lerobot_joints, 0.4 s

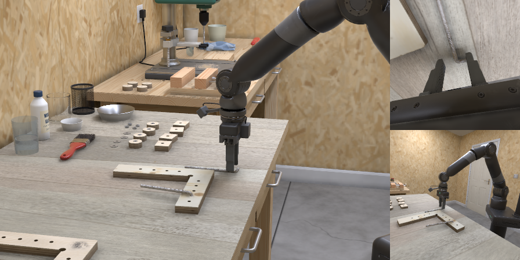R joints -39 34 -12 97 8 50 -20, 563 300 877, 1 0 -100, 69 -72 1, 40. Camera -787 1224 1454, 82 -49 -28, -51 -86 0
{"j1.pos": -39.3, "j2.pos": 33.8, "j3.pos": -12.0, "j4.pos": 97.1, "j5.pos": 8.2, "j6.pos": 49.8, "j7.pos": -19.8, "grip.pos": 36}

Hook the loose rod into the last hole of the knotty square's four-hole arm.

{"j1.pos": -39.0, "j2.pos": 35.0, "j3.pos": -11.7, "j4.pos": 96.4, "j5.pos": 8.4, "j6.pos": 49.2, "j7.pos": -19.9, "grip.pos": 20}
